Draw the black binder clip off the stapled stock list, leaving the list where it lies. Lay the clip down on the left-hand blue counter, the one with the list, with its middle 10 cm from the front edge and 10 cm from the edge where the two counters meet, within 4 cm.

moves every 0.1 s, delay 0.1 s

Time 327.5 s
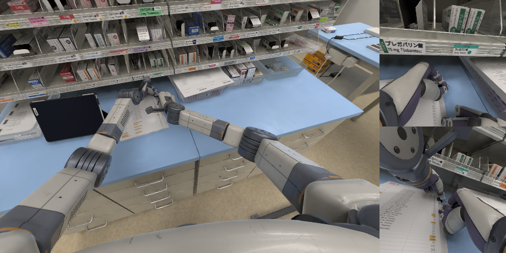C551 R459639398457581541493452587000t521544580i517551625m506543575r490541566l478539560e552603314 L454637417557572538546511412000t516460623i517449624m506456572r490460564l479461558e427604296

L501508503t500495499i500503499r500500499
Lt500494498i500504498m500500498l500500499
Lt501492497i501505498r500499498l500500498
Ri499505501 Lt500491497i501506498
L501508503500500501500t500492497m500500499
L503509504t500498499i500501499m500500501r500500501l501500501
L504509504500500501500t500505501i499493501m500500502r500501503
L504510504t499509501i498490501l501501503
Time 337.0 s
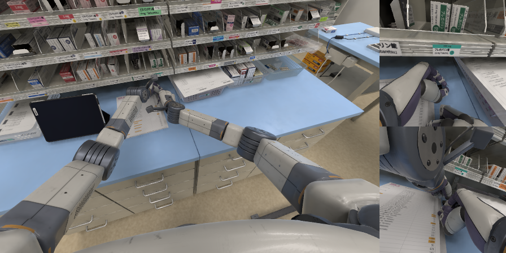C552 R459638400457580542493451587000t521544580i518542622m506543575r490541566l478539560e551603314 L462637421557573537545510411000t516465623i518447624m507456565r490458558l478459553e433600299

R498505501i507478485 L500506501493500497500i499495501
R498502501 L500506501494500498500t500498500
R499496500i505485489
R500488498i504488491 L500502500
R501484498i500501501 L500502500
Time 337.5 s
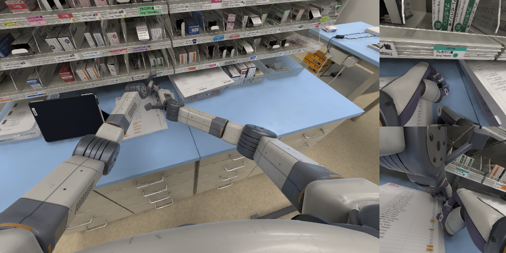C552 R459635399458581540493453588000t521542581i521530616m506543575r490541566l478539560e552601314 L462638420560574531546500411001t517464623i517442625m507456565r490458558l478459553e435596301

R501491499i498508505 Li500501500
Ri498510506 Lt500498500
Ri499505502 Li500502500
R499501500i499504502
Lt499497499i500503499
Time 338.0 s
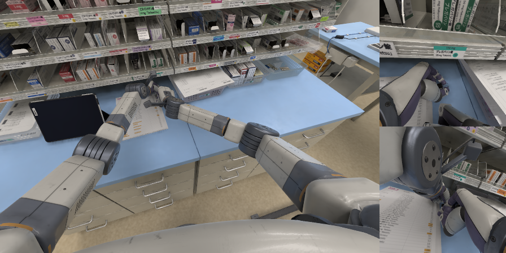C552 R459633399458581540493453588000t521543581i518543623m506543575r490541566l478539560e553600315 L462638420560574531546500411000t517464624i517442625m507456565r490458558l478459553e435596301

Ri500502501
Li500503499
R500502501i500502501 Li500503499
Ri499502501 Li500504499
Ri499502501 Lt499497499
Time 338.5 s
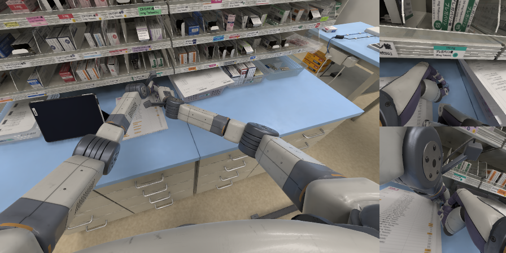C552 R459633399458581540493453588000t521544580i518546624m506543575r490541566l478539560e552600315 L462638420560574531546500411000t517464623i516442625m507456565r490458558l478459553e435596301

Li501504499
Lt499496498
R500500499 Lt499498498i501503498
R505494493e511498502
R512485484e523498501 Lt499499499
R522478478e535498499 Li500502499
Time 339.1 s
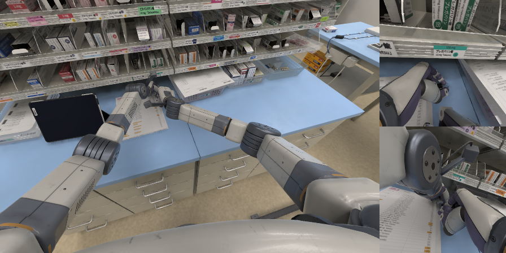C552 R461630395458581540493453588000t521544580i517546624m506543575r490541566l478539560e557599315 L462638420560574531546500411000t517465622i517443624m507456565r490458558l478459553e435596301

R530475474e541498497
R535475474500500499500e544496495
R537476476501500499500e544494494 L501501500t499499500i500502500
R540477478e545492492 Li500501500
R543479479501500499500e546490490 L501501501
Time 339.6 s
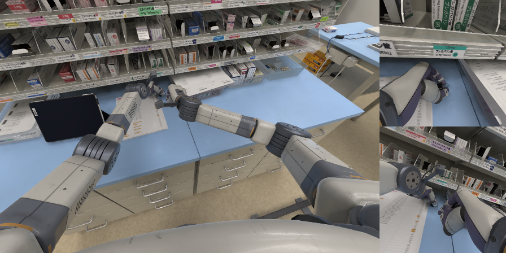C552 R479617383458581541493452587000t521544580i517546624m506543575r490541566l478539560e579597312 L462638420560574531546500411001t517465622i517442624m507456565r490458558l478459553e435596301

R543480481e545488487
R544482482e544487485 Lt499499500
R545484484500500500500e544485482 L501501500
R547486485e544483479
R548486487501500499500e544479477
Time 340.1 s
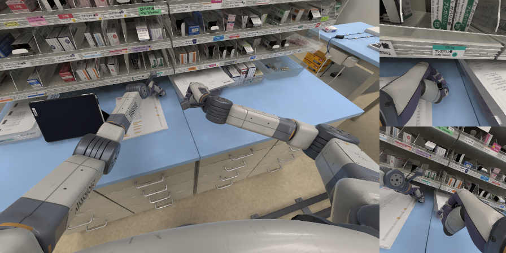C552 R499609374459581542493451587000t521544580i517546624m506543575r490541566l478539560e597592306 L462638420560574531546500411001t516465623i517442624m507456565r490458558l478459553e435596301

R548488488e543478474
R542491491e536479475 Lt499500501
R534494494500500500500e528482478
R521497497
R509499499
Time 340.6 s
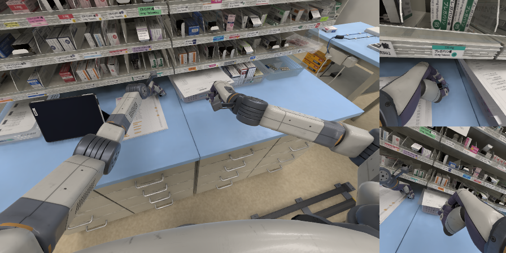C552 R520604369460581543492450586000t521544580i517546624m506543575r490541566l478539560e617582294 L462638420560574531546500411001t516465623i517442624m507456565r490458558l478459553e435596301

hold
hold
Lt499497500m500500509r500502508l501502507
Lt500490497i501508497m500500506r500501505l501502505
Lt501483494i502515494m500500502r500500501l501501501
Lm500500497r500500497
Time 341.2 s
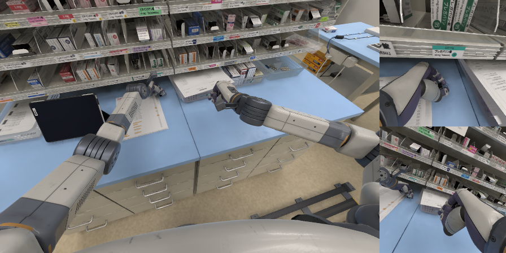C552 R521604369460581543492450586000t521544580i517546624m506543575r490541566l478539560e619581292 L462638420560574531546500411000t517463623i517442624m507456571r490459563l479461558e435596301

Li502515494r500500497
Lt500488496i502512496m500500497r500500497l500499498
Lt500487495m500500497l500499498
L500500500t500486495i502513495m500500497r500499497l500499498
Lt500485494i502514494m500500497l500499498
